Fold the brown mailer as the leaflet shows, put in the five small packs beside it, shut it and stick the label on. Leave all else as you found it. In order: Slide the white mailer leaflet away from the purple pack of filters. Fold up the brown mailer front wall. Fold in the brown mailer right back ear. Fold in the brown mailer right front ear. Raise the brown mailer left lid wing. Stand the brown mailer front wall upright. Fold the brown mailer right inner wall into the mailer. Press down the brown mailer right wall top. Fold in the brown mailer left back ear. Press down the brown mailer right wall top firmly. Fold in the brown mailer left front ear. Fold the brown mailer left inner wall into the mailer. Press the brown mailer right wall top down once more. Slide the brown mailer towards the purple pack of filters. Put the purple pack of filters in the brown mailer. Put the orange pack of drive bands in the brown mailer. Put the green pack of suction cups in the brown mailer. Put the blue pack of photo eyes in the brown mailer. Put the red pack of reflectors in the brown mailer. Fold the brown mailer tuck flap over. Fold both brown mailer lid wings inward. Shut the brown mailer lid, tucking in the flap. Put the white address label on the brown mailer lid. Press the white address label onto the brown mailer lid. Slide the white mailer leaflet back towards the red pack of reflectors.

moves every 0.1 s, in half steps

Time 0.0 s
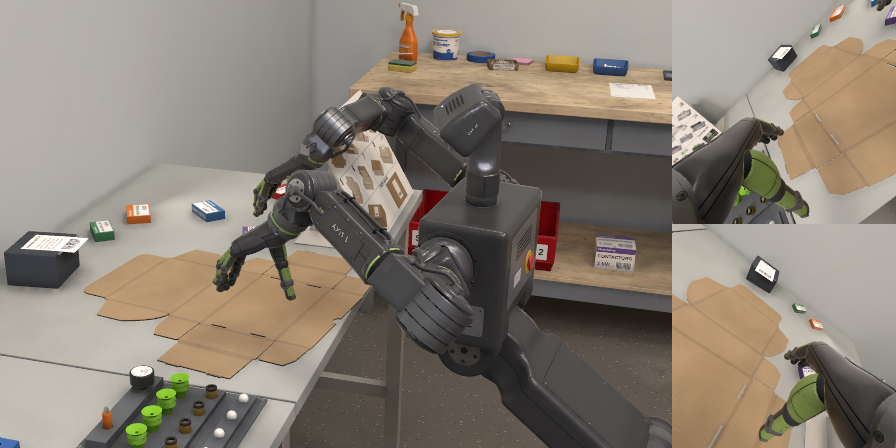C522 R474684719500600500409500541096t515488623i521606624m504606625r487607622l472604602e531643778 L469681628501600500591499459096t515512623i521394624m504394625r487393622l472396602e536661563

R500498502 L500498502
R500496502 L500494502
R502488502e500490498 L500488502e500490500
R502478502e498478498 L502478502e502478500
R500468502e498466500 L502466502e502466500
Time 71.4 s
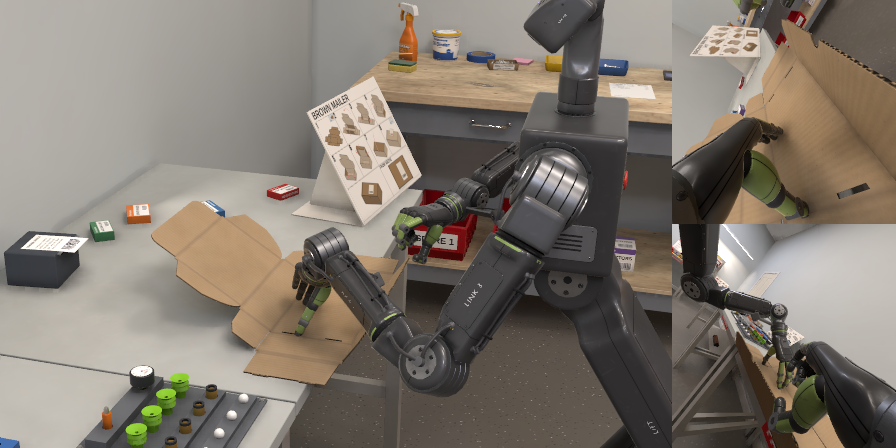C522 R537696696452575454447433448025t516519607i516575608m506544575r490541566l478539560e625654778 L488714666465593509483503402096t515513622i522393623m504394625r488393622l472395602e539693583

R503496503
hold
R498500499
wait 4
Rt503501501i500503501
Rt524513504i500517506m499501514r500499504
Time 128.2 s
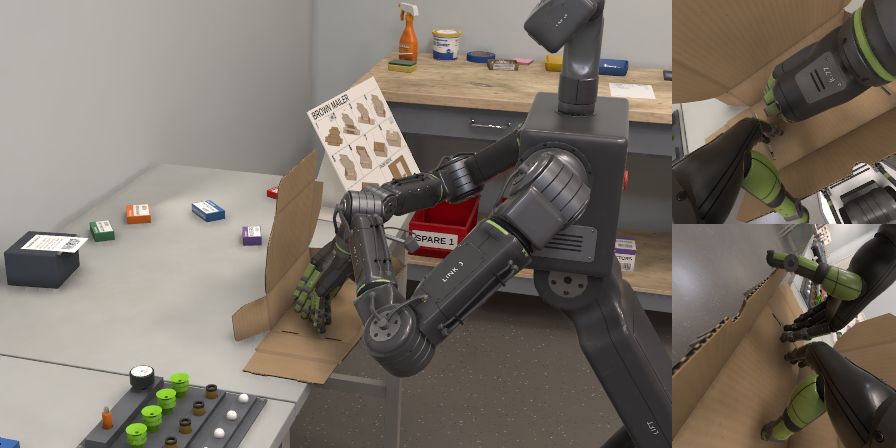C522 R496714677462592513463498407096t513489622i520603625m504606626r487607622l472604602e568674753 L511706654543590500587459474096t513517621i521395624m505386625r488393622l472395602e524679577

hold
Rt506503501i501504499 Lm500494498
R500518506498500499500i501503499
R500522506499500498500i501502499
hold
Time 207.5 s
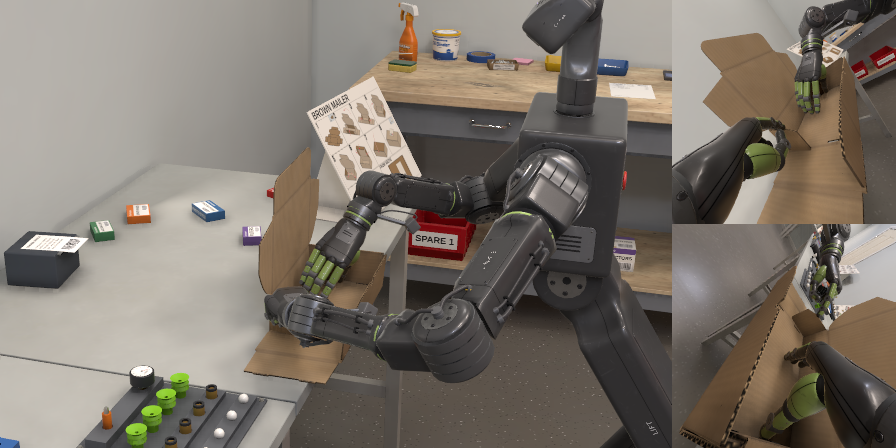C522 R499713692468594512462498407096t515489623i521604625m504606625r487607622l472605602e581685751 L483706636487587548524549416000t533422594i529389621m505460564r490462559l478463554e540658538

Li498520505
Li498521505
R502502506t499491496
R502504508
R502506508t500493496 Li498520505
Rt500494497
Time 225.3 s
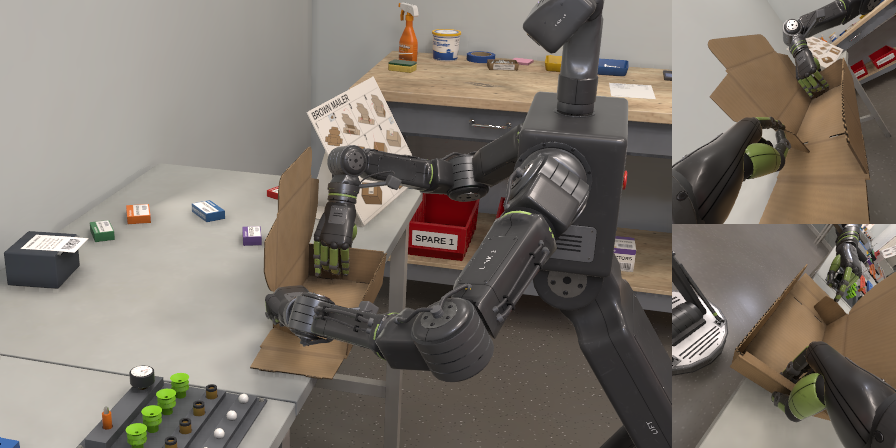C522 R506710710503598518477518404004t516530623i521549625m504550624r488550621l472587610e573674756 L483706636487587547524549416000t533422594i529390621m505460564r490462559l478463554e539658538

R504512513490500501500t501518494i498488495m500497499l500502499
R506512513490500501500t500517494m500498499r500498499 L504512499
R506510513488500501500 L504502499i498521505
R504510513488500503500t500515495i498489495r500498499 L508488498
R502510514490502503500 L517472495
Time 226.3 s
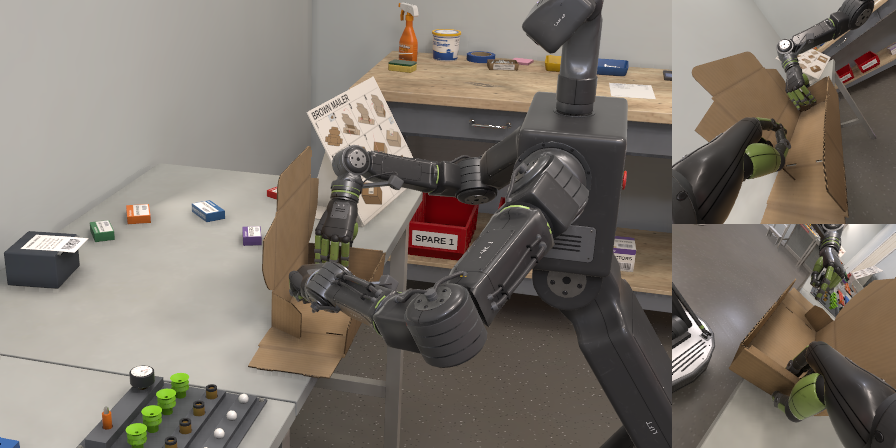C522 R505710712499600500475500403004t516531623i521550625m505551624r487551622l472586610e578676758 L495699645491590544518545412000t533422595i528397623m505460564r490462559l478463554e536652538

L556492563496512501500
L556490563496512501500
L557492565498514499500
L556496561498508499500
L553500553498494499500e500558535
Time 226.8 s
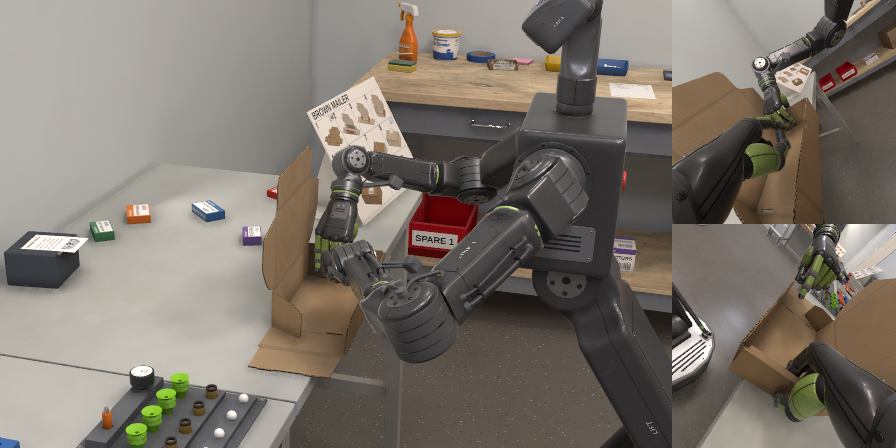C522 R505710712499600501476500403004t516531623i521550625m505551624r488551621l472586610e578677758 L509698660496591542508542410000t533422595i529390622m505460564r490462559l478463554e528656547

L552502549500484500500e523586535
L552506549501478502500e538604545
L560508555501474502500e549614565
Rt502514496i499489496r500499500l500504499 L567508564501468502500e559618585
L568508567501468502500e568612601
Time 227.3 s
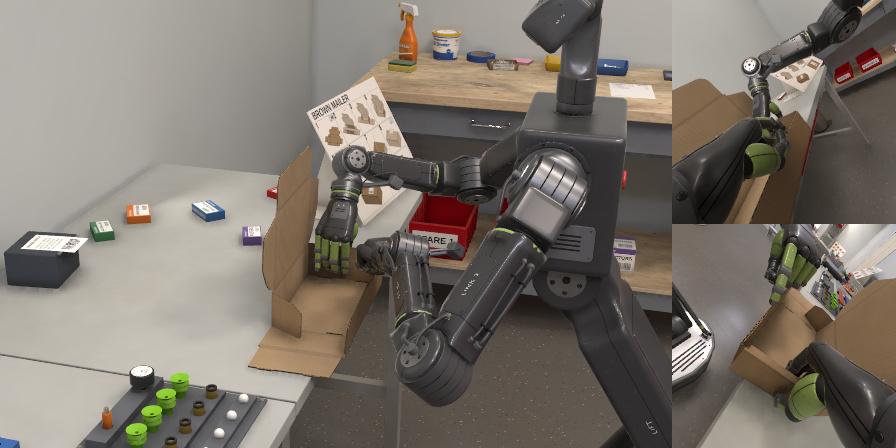C522 R505710712499600501476500403005t516531623i521550625m505551624r488551621l472586610e578676758 L525700676488591540527541413000t533422595i529390622m505460564r490462559l478463554e538684562

L562510563501468502500e576596601
L545522547500470500500
L531532535501472502500
L526538530501472502500
L518530526501476502500
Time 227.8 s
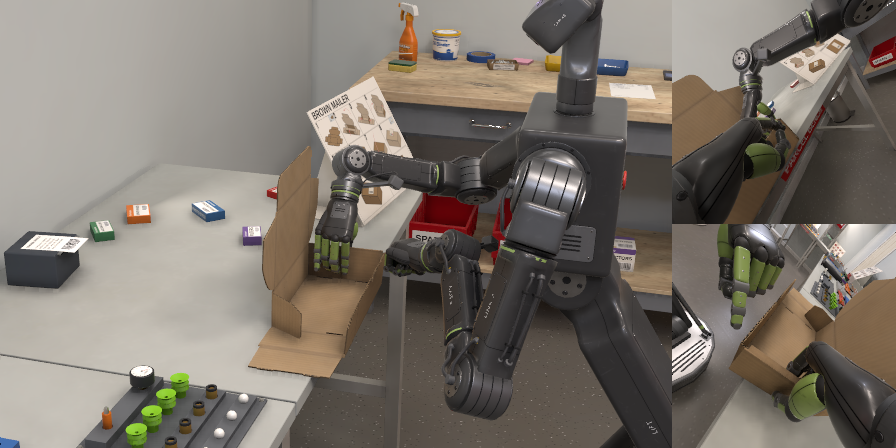C522 R505710712499600500476500403005t516531623i521550625m505551624r488551622l472590609e578676758 L536706688479591536548542423000t533422595i529390622m505460564r490462559l478463554e559702583

L498514515
L481504508
L476500505
L480498504500500500500
L482498503
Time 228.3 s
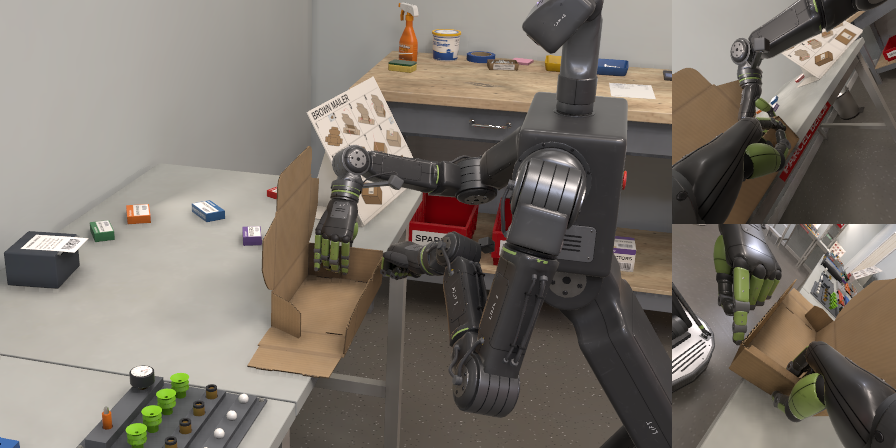C522 R505710712499600500475500403005t516531623i521550625m505551624r488551622l472590609e578676758 L533709691476591534554542427000t533422595i530392622m505460564r490462559l478463554e560703586

L482500503
Li498496498
L492500500
Li497495498
Li496495498
L501498498i496494498
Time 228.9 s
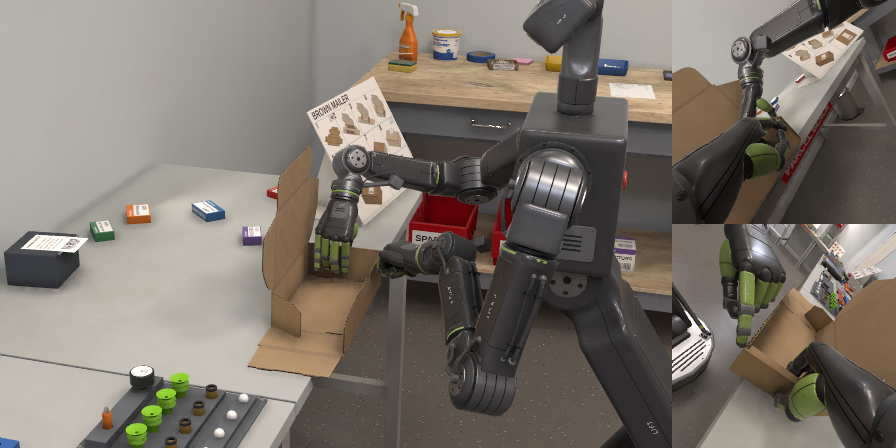C522 R505710712499600500475500403005t516531623i521550625m505551624r488551622l472590609e578676758 L532709692476591534553542426000t533422595i531393622m505460564r490462559l478463554e559703586

L517492493i495493498
L523474493495498497500
L508442500485500490500i498498500
L478428511476502484500i501502501
L439452526476504482500i502503501e414468590
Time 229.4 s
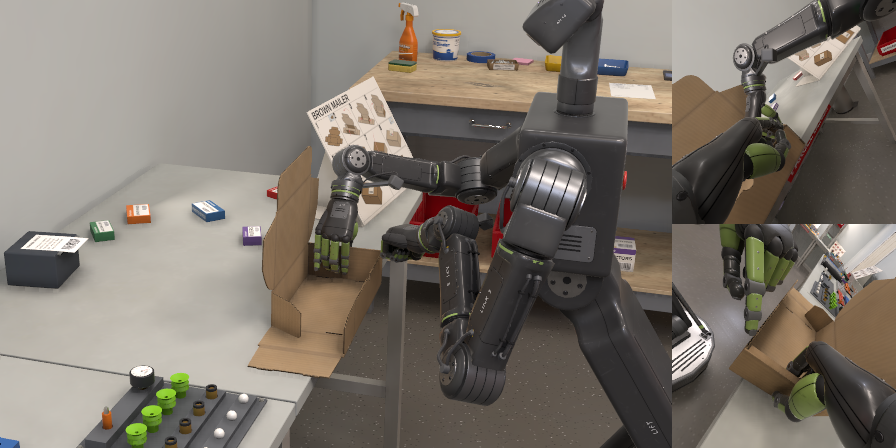C522 R505710712499600500475500403005t516531623i521550625m505551624r488551622l472590609e578676758 L532699691482595525555531423000t533422595i527387621m505460564r490462559l478463554e554703597

L428482530479504485500i502503501
L455504518
L488516503
L503518497500500500500
L501516498
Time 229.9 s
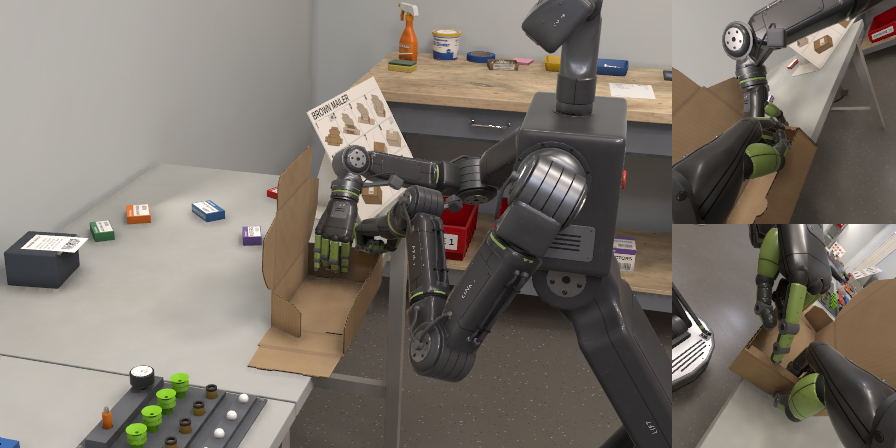C522 R505710712499600500475500403005t516531623i521550625m505551624r488551622l472590609e578676758 L523700695489598517555520419000t533422595i528389621m505460564r490462559l478463554e545699604

L501520498
L501522498
Li500504502
Li500506502
L498514501
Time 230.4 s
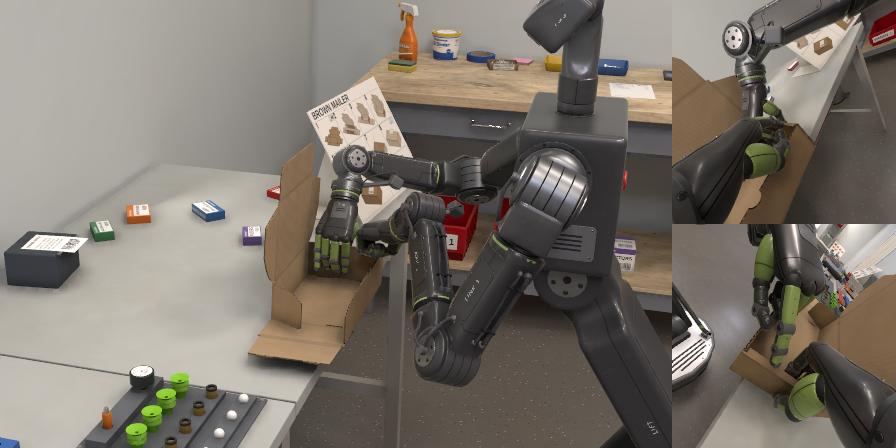C522 R505710712499600501475500403005t516530623i521549625m505550624r488551622l472590609e578676758 L523701695487597519555523420000t533422595i530384619m505460564r490462559l478463554e547699602

Li499509503
L499516498i499508503
L499520496490500495500
L499526496i499508504
L497530497488498493500i498511505
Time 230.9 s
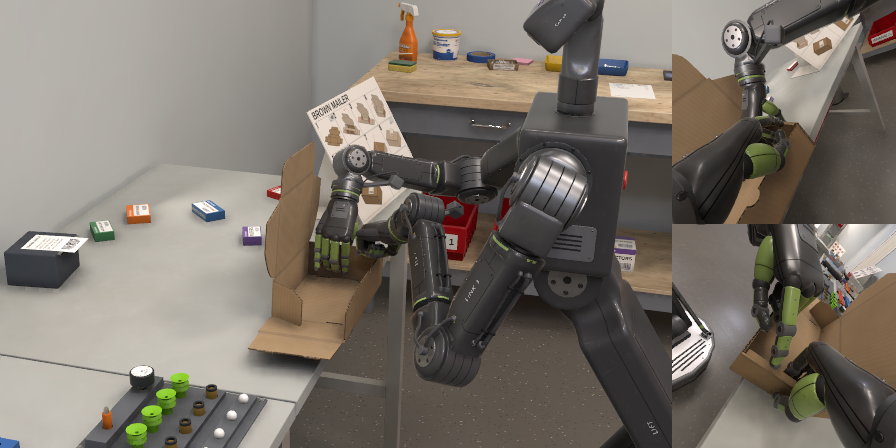C522 R506710712499600501475500403005t515529623i521549625m505550624r488550622l472590609e578676758 L523702695488597520554523419000t533422595i531382617m505460564r490462559l478463554e547699601

Rt503515495i499491496r500498499 L497532497i497513505
R501510498499498498500 Li495516507
R501510498t504517495i500492497m500499500 L494526493486498496500i495518508
Li494520508
Li494521509
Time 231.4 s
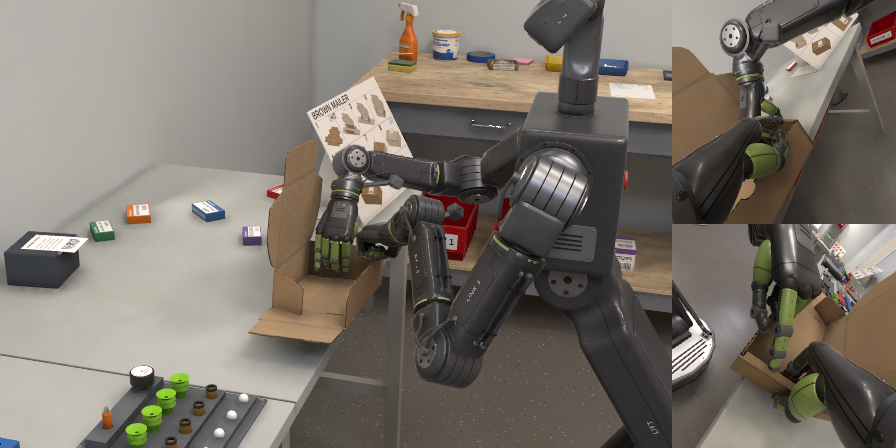C522 R506710713499600501476500403005t516529623i522548625m505549624r488549621l472590609e578676758 L523702696488597520554523419000t533422595i533379616m505460564r490462559l478463554e547700601

L496524493486496494500i493523509
L499524490483494491500i493524509
L500524485480492489500i493526509
L502524485478492490500i493527509
L502526485478494490500i494529509
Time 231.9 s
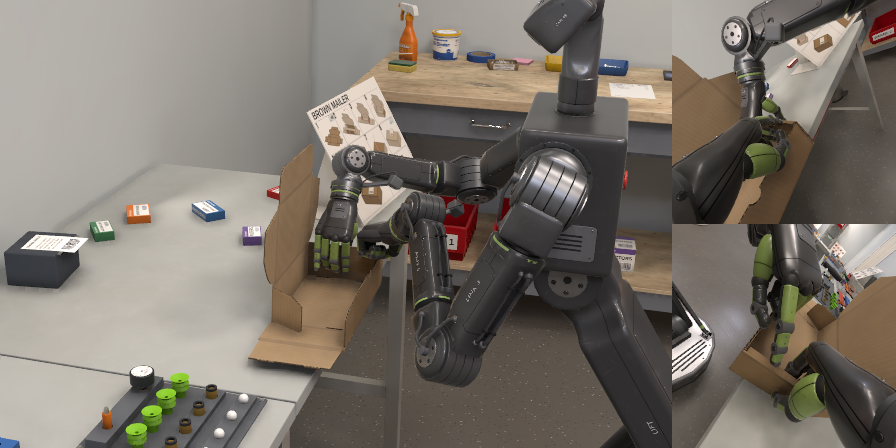C522 R505710712499600500476500403005t516530623i522549625m505550625r488550621l472590609e577676758 L524702694490598518556521420000t533422595i530380617m505460564r490462559l478463554e547699602

L502530487478496488500i495530509
L500532487478496488500i496532509
Li495534510
Li495536510
Li495538510
Li495539510
R500500500500500500500
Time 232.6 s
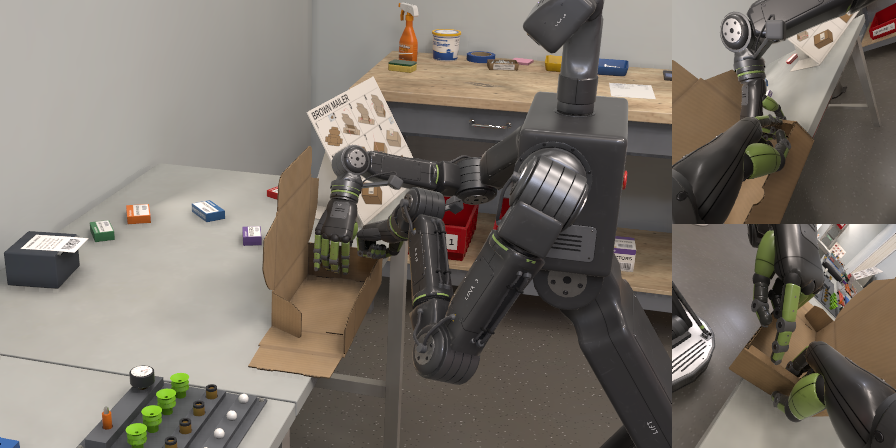C522 R505710712499600500476500403005t516531623i522549625m505551625r488550621l472590609e577676758 L524701693492599515558517420000t533422595i530379616m505460564r490462559l478463554e546699603

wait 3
R500500500
Rt502514496m500497498
hold
hold
Rt502512497i498492497
Rt501504499i499497499m500499500r500499500
Rt500499500i500501500m500501500r500501500l500501500
Rt500497500i501503501m500503500r500503500l500503499
Rt500495500i501505501m500505500r500504500l500504499
Rt500484501i501524499m500518501r498524501l500508496
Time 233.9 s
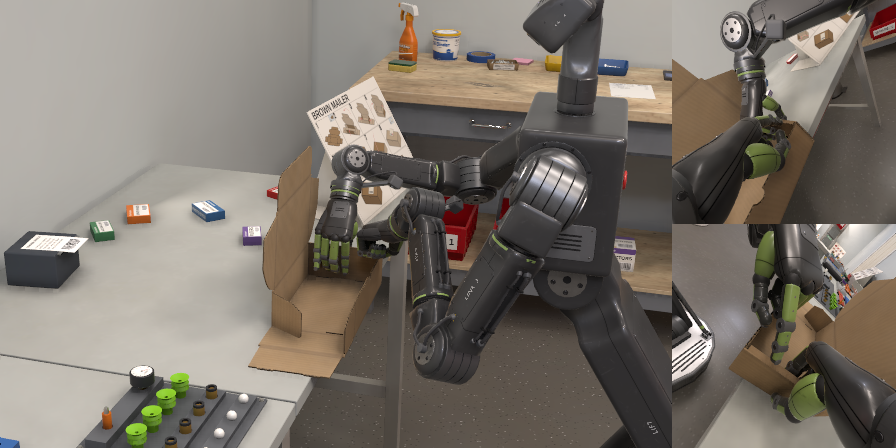C522 R505710712499600500476500403011t516527623i522552626m504554625r488553622l471592608e577676758 L524701693492599515558517420000t533422595i530380616m505460564r490462559l478463554e546699603

R499498498t499485501i500529498m500516500r500518500l500511495
Rt499492501i498522497m500513500l500508497
Rt499502500i498508499m500509500r501504499l501502499
Ri499498500r500505500l501496502
Ri500497501l501495503
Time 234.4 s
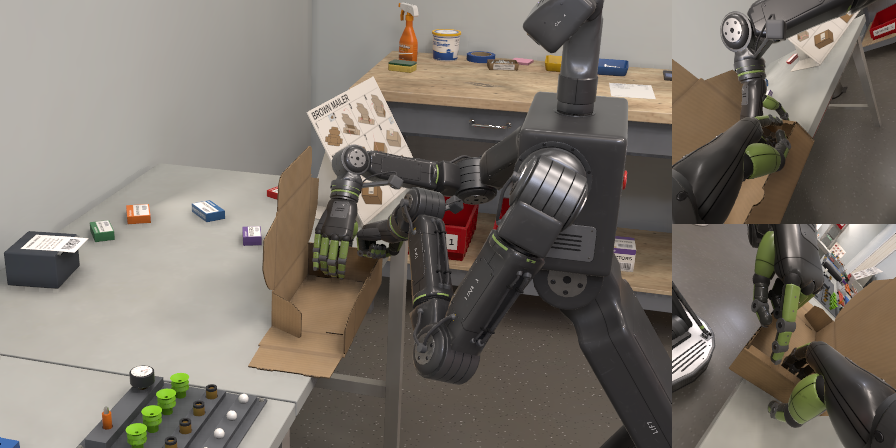C522 R505710712499600500476500403043t515517624i521577625m504574625r488573622l472598605e577676758 L524701693492599515558517420000t533422595i530380616m505460564r490462559l478463554e546699603

Rl500493503
Rl500492503
R502502499l500491502
R504504501501500498500l500491501 Li495538510
Rl500492500
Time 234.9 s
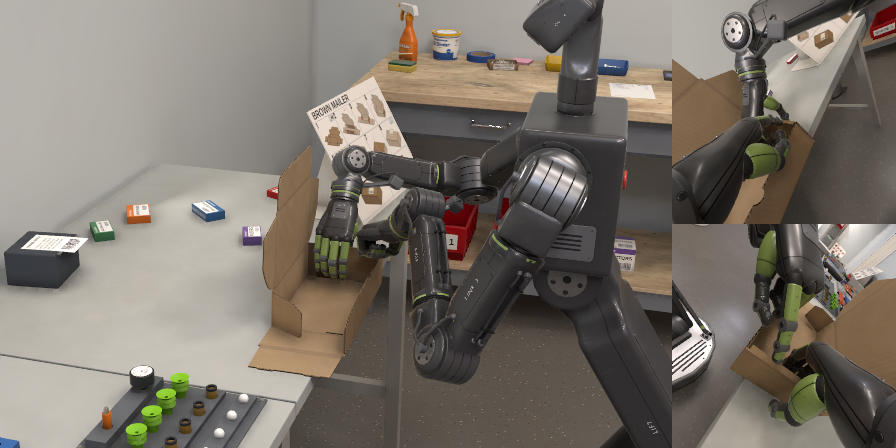C522 R506710712500600500476500403042t515518624i521575626m504575625r487575622l472585609e578676758 L524701693492599515558517420000t533422595i530380616m505460564r490462559l478463554e546699603

hold
Rl500495500
hold
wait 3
R499500496
hold
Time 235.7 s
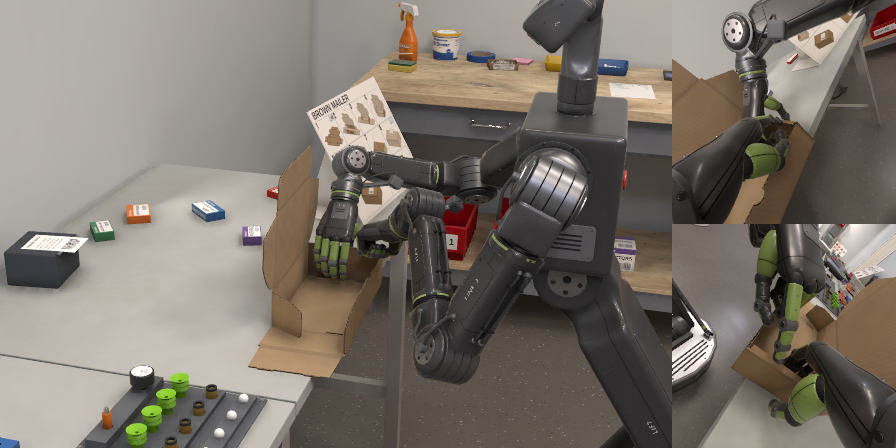C522 R506710712500600501476501403042t515518624i521575626m504575625r487575622l472578609e578676758 L524701693492599515558517421000t533422595i530380617m505460564r490462559l478463554e546699603

R499500496
hold
hold
R499498498t500495500i500505500m500505500r500505500l500505500 L502524491
Rt500483500i500517500m500517500r500515500l500516498 L501514496484498494500
Rt500475500i500527499m500523501r500523501l500524494 L501506498486498496500i495537509
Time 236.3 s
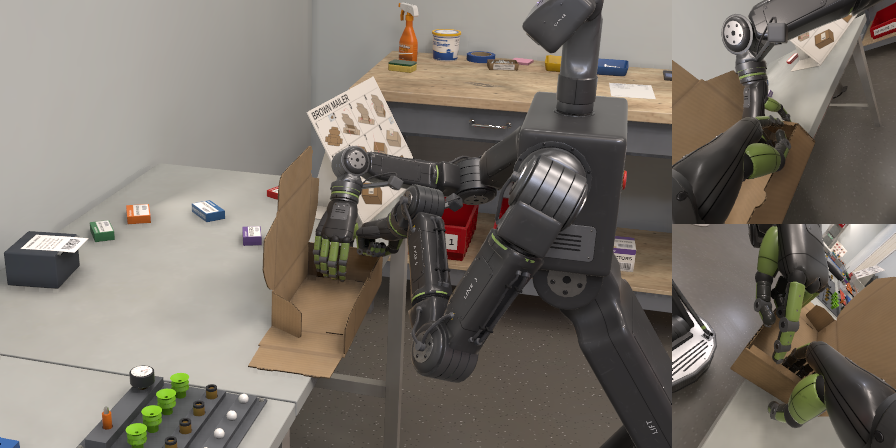C522 R506710712500600501476501403054t515513624i521582626m504581626r487581622l472584609e577676757 L524700694491599514558517421000t533422595i530384619m505460564r490462559l478463554e546699605

Rt500478500i500523499m500524500r500525500l500520493 L501498498488500495500i495536507
Rt500484498m500516499r500517499 L498492494491502497500i495534506e472484510
Ri500505499 L497484497496502499500i498511502e461478501
L498468499501504504500i502485499e465480502
R502494499 L498468494503508503500i503480497e483488499
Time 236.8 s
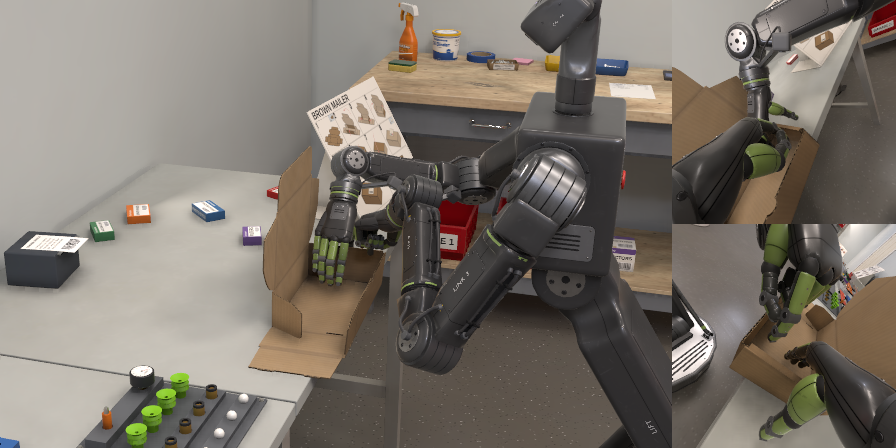C522 R505710712500600501476501403096t515488623i521606624m504606625r487607622l472604602e577676757 L523696694491599513557515419000t533423595i526411626m505460564r490462559l478463554e539695606

R503478497 L488480468504518501500e494498466
R503460495 L475488438506528500500i502490497e490496424
R500454492 L471492423504534501500i501492497
R500452492501500502500 L470492421505536503500
R500454494502504512500 L469492424507534502500i500497499
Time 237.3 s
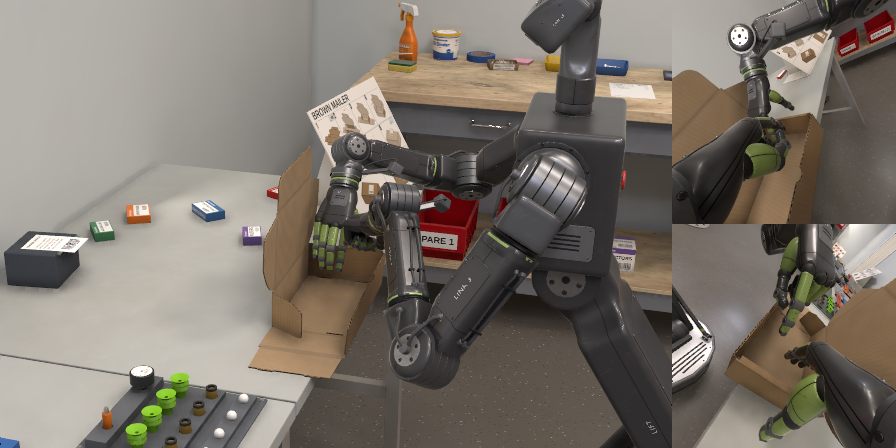C522 R505701711499600501476501403096t515488623i521606624m504606625r487607622l472604602e575674759 L517692680493598519534520408000t533422595i529391621m505460564r490462559l478463554e536692587

R503458495504506522500 L471494425506534500500
R505460494505506525500 L472492427504536501500
R501462489504506526500 L473492424504534501500
R485476469504506522500 L487496414502524499500
R469492445505506517500 L501500406499514498500e534468417
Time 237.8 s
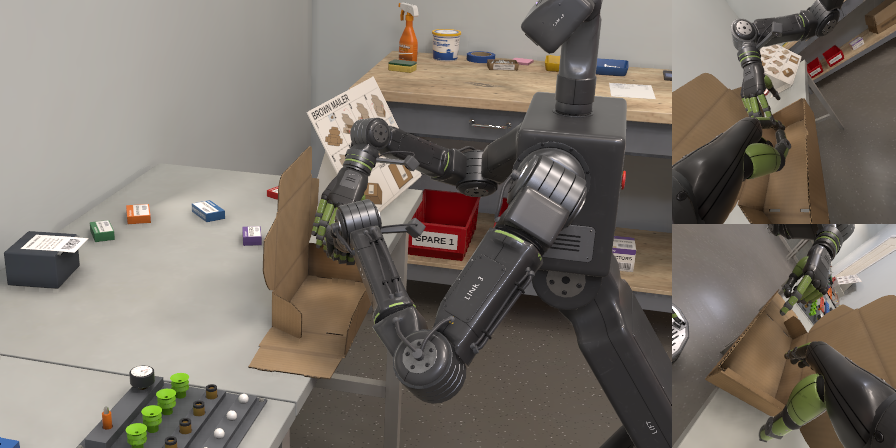C522 R503692708478597505470499405096t515488623i521606624m504606625r487607622l472604602e579674761 L511691659498597525506525403000t533422595i529390621m505460564r490462559l478463554e537682561

R463498432504506513500 L508502402498510499500
R466504435502504512500 L510504401496510499500
R479532456502502508500 L512504400496510499500
R492564481 L511502403496510499500
R500578494 L511502405496508499500e552440435
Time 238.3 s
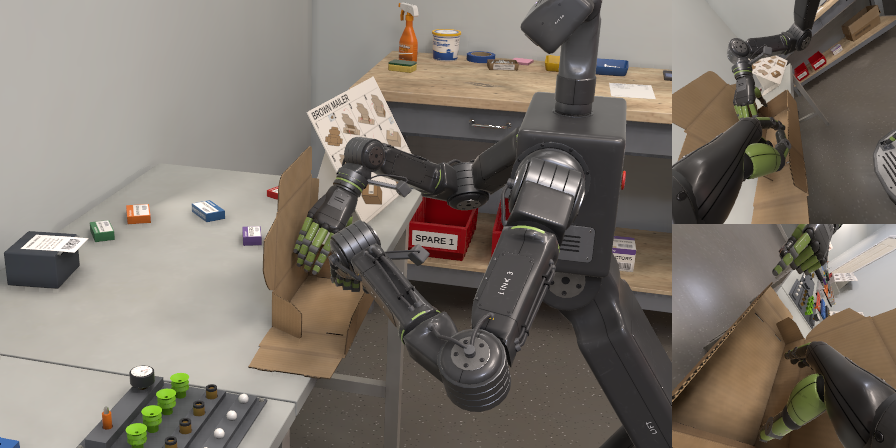C522 R496699694471595509467499405096t515488623i521606624m504606625r487607622l472604602e573679753 L513691632500597522497522403000t533422595i529390621m505460564r490462559l478463554e550668538

R501576496499500502500 L511502411496508499500e551444445
R501558496 L509500445496506499500
R502540499 L503500482
R501530502
R502528501
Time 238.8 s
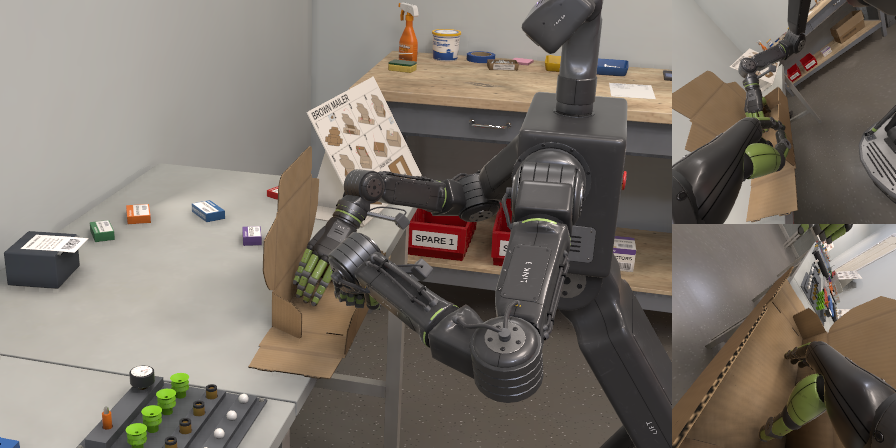C522 R495714694470595508467498406096t515488623i521606624m504606625r487607622l472604602e578684750 L514692619501598520494520402000t533422595i529390621m505460564r490462559l478463554e557661531

R504516501
Rt501502501
hold
Rt503502501
Rt503502501
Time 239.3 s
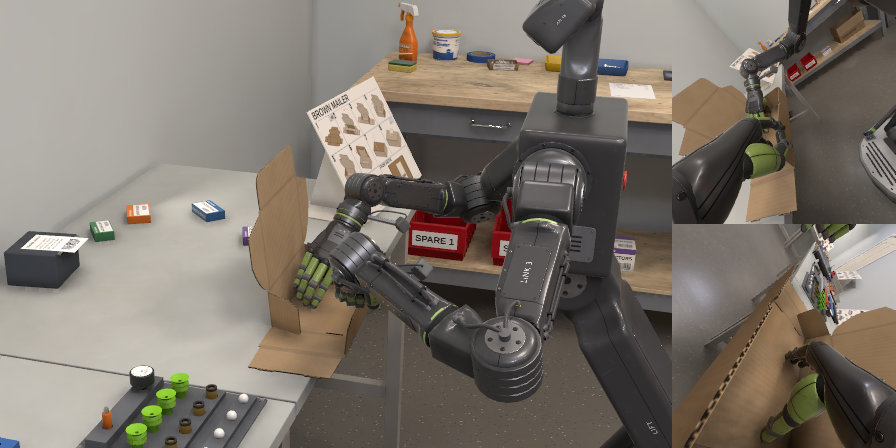C522 R495714693469595508467498406096t513487622i520606624m504606625r487607622l472604602e578684750 L514692619501598520494520402000t533422595i529390621m505460564r490462559l478463554e557661531

Rt504503501i502500500
L502498499
Rt505503501 L504498499
Ri502500500
hold
Rt505504502
Rt505505502i502500500
hold
R504516505t506505502
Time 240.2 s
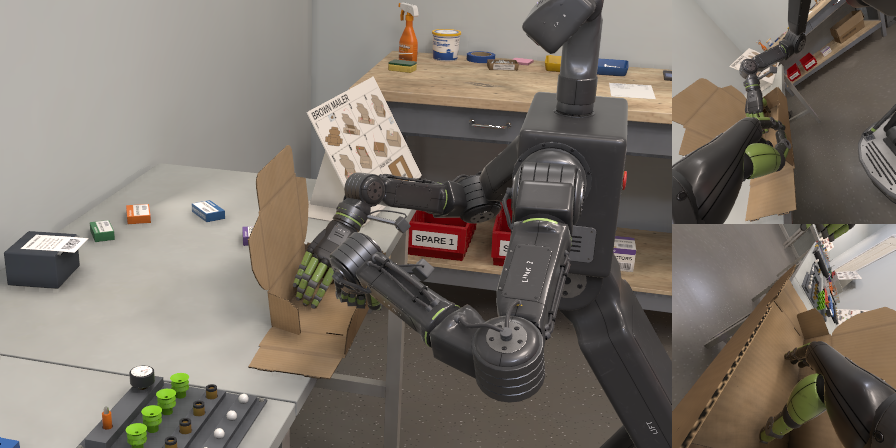C522 R495714693469595508467498405096t514486622i521605624m504606625r487607622l472604602e578684750 L515692619501598520494520402000t533422595i529390621m505460564r490462559l478463554e557660531

R503518503501500498500i502501500
Rt506506502
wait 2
R503522503
hold
R505524503i502499500
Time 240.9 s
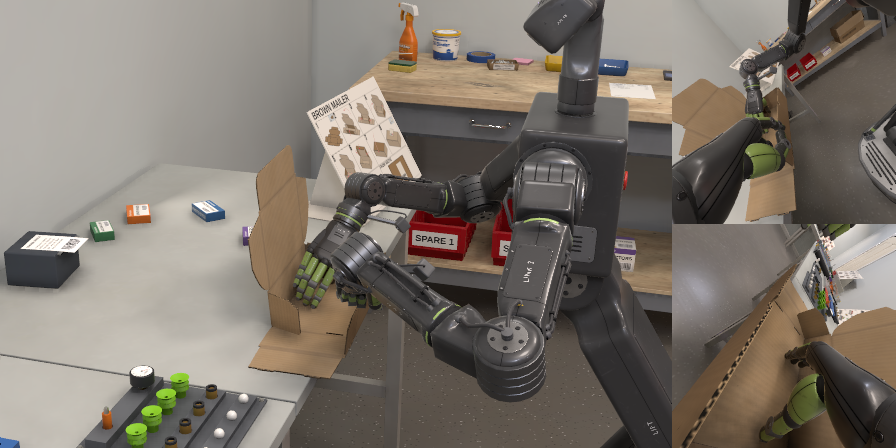C522 R495714693469595509467498405096t515487623i521607624m504606625r487607622l472604602e578684750 L515692619501598520494520402000t533422595i529390621m505460564r490462559l478463554e557660531

hold
R503524503t506506501
Ri503498501
Rt507507502
Ri503497501
Rt507506501
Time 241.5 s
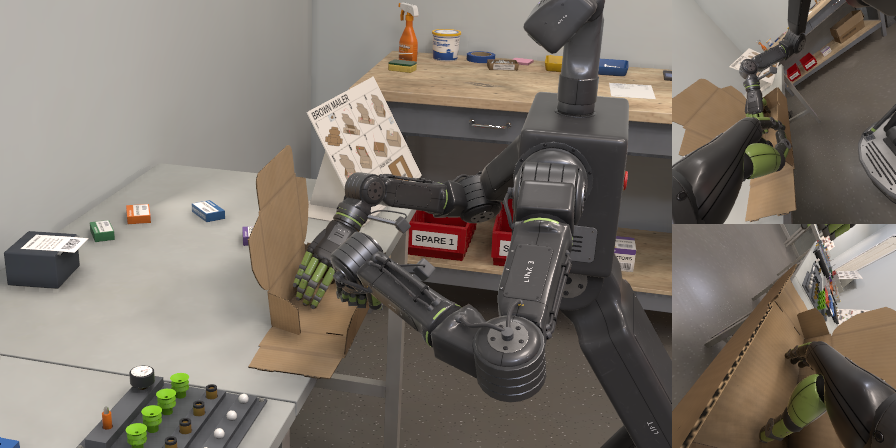C522 R495714693469595509467498405096t514487622i521607623m504606625r487607622l472604602e578684750 L515692619501598520494520402000t533422595i529390621m505460564r490462559l478463554e557660531

R503524503501500496500t507505501i502496501
Ri502496502
hold
Ri502494502
hold
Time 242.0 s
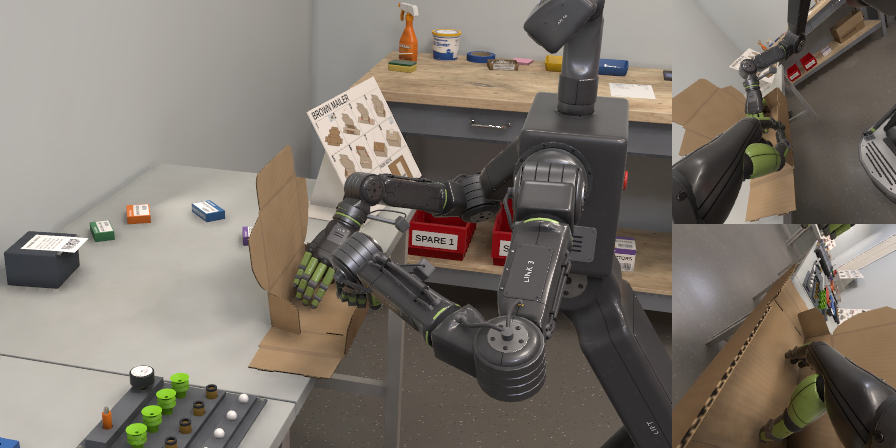C522 R495714694469595509467499405096t515487622i521608623m504606625r487607622l472604602e578684750 L515692619501598520494520402000t533422595i529390621m505460564r490462559l478463554e557660531

Ri502494502
hold
Ri502493502
Ri502493502
Ri502492502
Ri502490503
Ri502489503
Ri502487504
Ri501485504
Ri501484504
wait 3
Rt507506501
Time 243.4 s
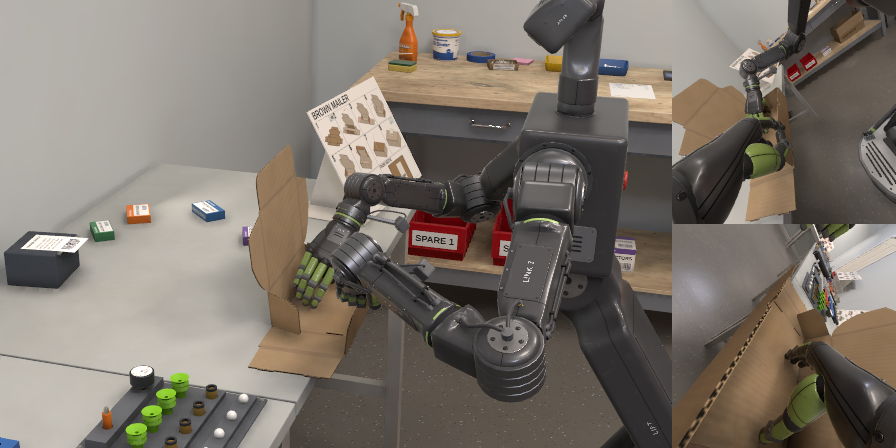C522 R495714693469595508468498405096t515486622i521606624m504606625r487607622l472604602e578684750 L515692619501598520494520402000t533422595i529390621m505460564r490462559l478463554e557660531

hold
Rt506506501
hold
Rt505507502
Ri502485504
hold
Rt505507502
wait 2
L501518502
Rt504506501 L502544501
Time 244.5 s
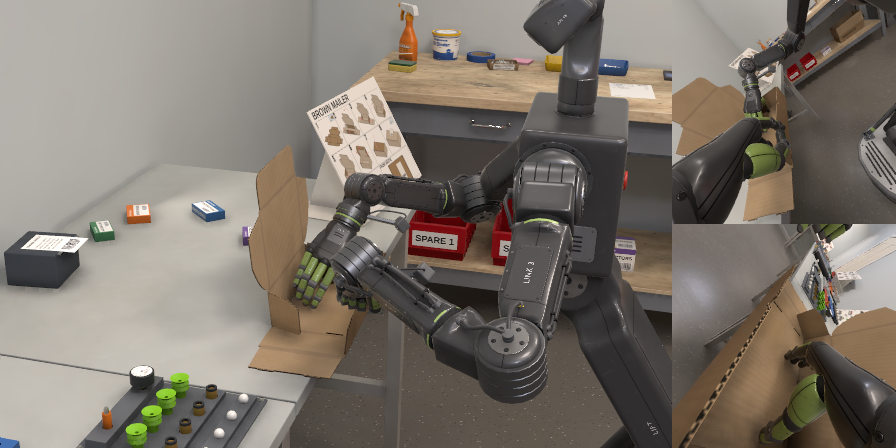C522 R495714693469595508468498405096t514486622i521605624m504606625r487607622l472604602e578684750 L515695619501598520494520402000t533422595i529390621m505460564r490462559l478463554e558661531

L505560503502500499500
L505564503
Rt504507501 L489560505
L470554511
R504524505 L447538512
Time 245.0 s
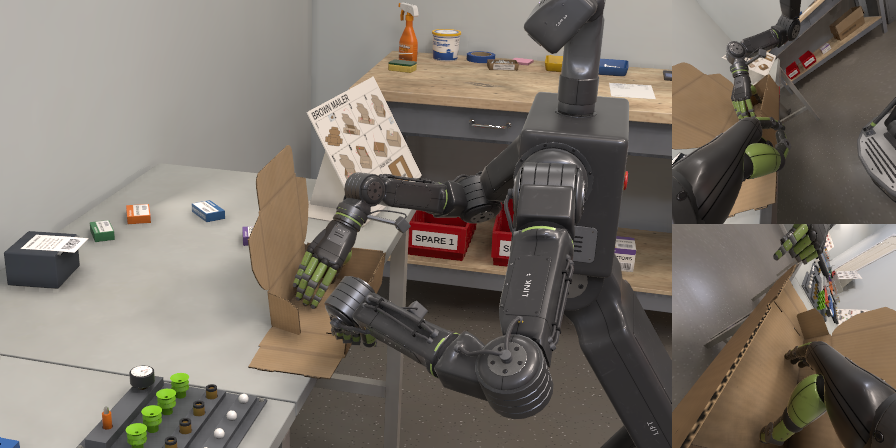C522 R495714693469595509467498406096t514487621i521606624m504606625r487607622l472604602e578684750 L512711620502598521494521402000t533422595i529390621m505460564r490462559l478463554e560669535

L434520509
L442506509
L461500509
L472498517
L470496526500500500500
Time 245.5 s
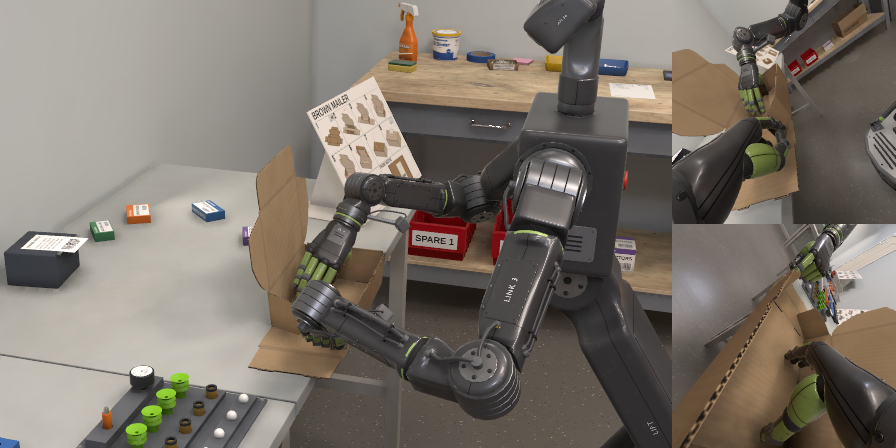C522 R495714693469595509467498406096t514487621i521606624m504606625r487607622l472604602e578684750 L499712623501598521494521402000t533422595i529391622m505460564r490462559l478463554e552675542

L470494532
L468494534
Rt505505502 L473496543
L482498558
L495498562
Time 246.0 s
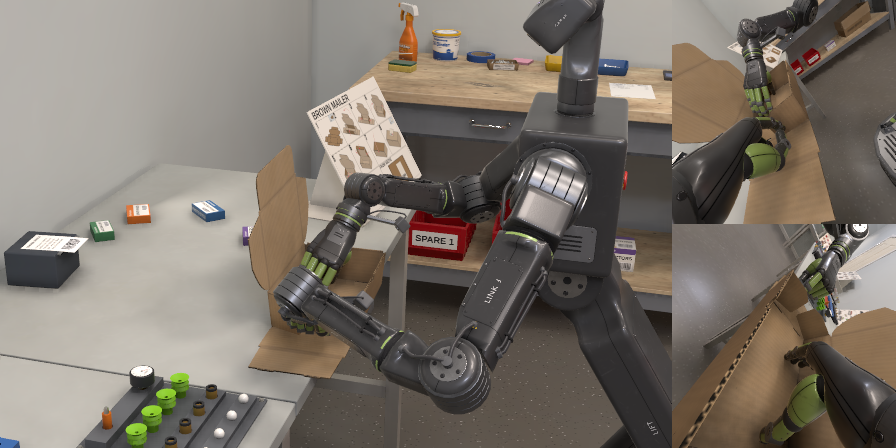C522 R495714693469595508468497405096t514486621i521604625m504606625r487607622l472604602e578684750 L493711634502598521493521403000t533422595i529391622m505460564r490462559l478463554e543679552

L509498560i499498499
L519498551
L525500543
L531500533
L537502527i500498499
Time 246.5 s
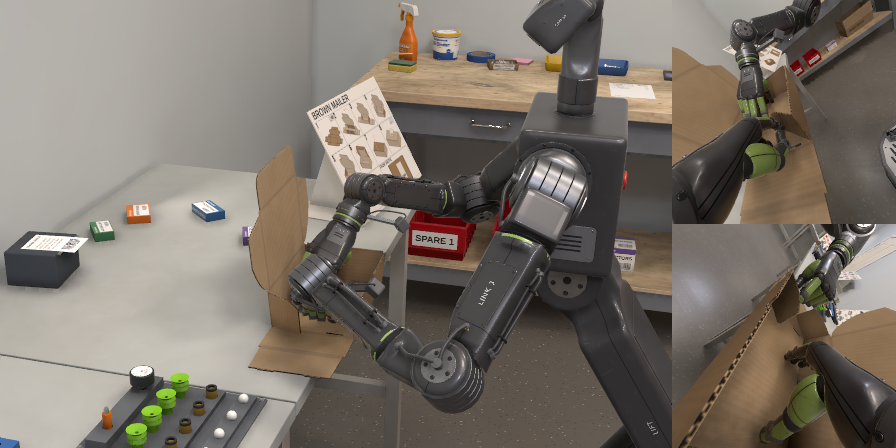C522 R495714693469595508468498405096t514486622i521604625m504606625r487607622l472604602e578684750 L498711645502598521494521402000t533422595i528391621m505460564r490462559l478463554e541683558

Ri503487503 L537504520i501498499
L533506513
L511494503i501499500
Rt504505501 L482472495
L470454490i501500500
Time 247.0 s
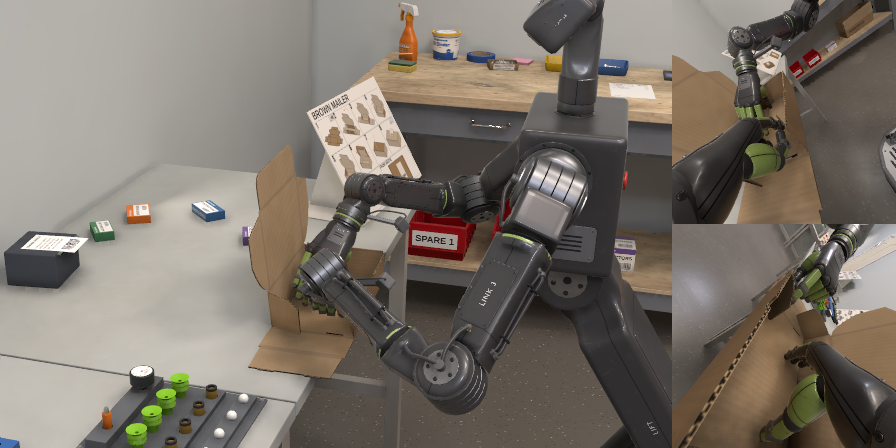C522 R495714693469595508467498406096t514487622i521605624m504606625r487607622l472604602e578684750 L502708647502598521494521402000t533422595i528389621m505460564r490462559l478463554e542683557

L476446488i501500500
L488440493
Rt504506501i502486503 L495436497
L487456491502492499500i500501501
L470484478504480501500
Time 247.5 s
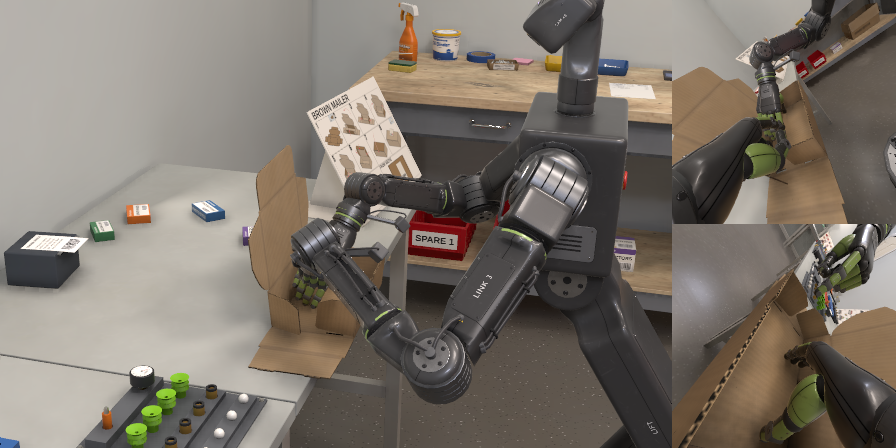C522 R495714693469595509467498406096t514487622i521605624m504606625r487607622l472604602e578684750 L497695644501597522498522403000t533422595i529389621m505460564r490462559l478463554e537678556

L461502468509472502500
L459506466509470502500i500501500
L459506466509472502500
L457506469509472502500
L457506469509472502500
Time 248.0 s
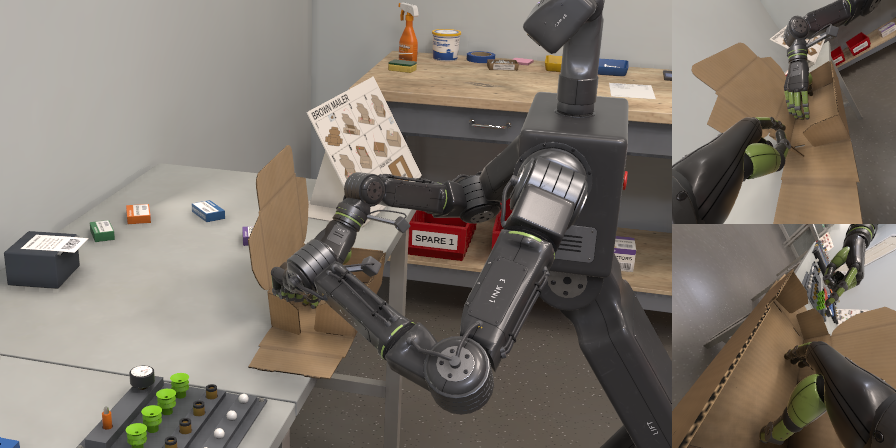C522 R495714693469595508467498406096t514487622i521605624m504606625r487607622l472604602e578684750 L486696634492595530524531408000t533422595i529391622m505460564r490462559l478463554e544678550

L459506468509472502500
L469520480507480502500
Ri501486503 L482542495
L489556505
L490556509
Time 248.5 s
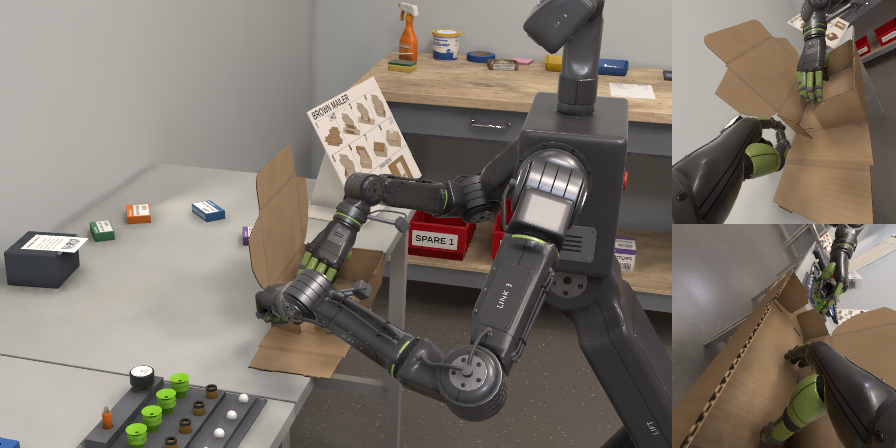C522 R495714693469595508467498406096t514487622i521605624m504606625r487607622l472604602e578684750 L479704631488594532534535412000t533422595i529391622m505460564r490462559l478463554e549681549

L503538518
Ri502486504 L518512526
L529498533
L529496535
L522498537
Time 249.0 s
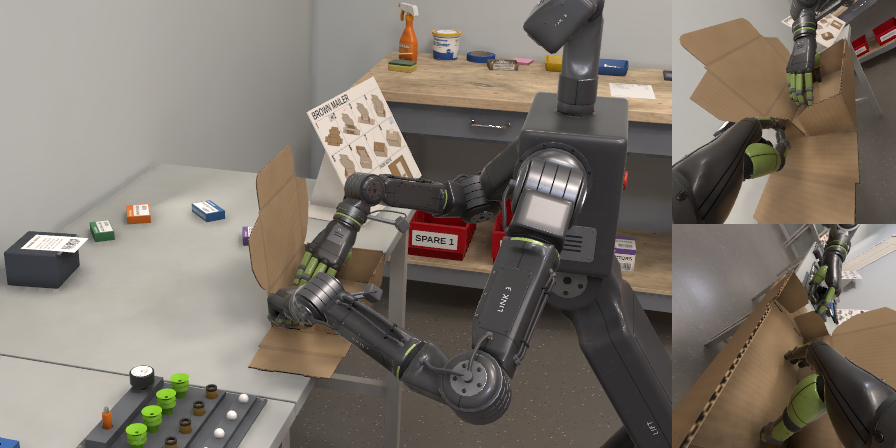C522 R495714693469595509467498406096t514487622i521605624m504606625r487607622l472604602e578684750 L485709638488594532534534412000t533422595i529391622m505460564r490462559l478463554e551684552

L511498538
L504498541
L501498539
L496494501
L488482445i500499500
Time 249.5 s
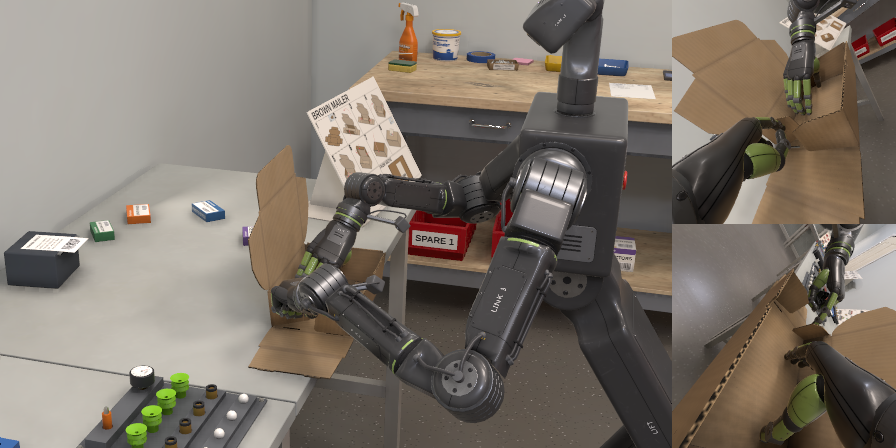C522 R495714693469595509467498406096t514487622i521605624m504606625r487607622l472604602e578684750 L485708643488594532534534412000t533422595i529391622m505460564r490462559l478463554e549686556

L507468427504500501500e529470443
L544454443509502503500e549472440
L568448461509504503500e559468439
L573446466511506503500e562462442
L573446466511506503500e568462447
